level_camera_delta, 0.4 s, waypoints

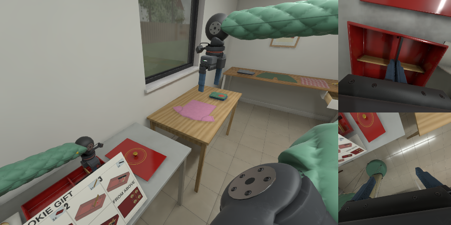R 172 204 574, 0 100 0, 71 0 70, 110. L -440 725 540, 0 100 -1, 81 0 -58, 4. Base. Head -45 30. Camera 1590, 0 51 86, 100 0 0

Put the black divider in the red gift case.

R500500500500500500500 L500527499500500500496
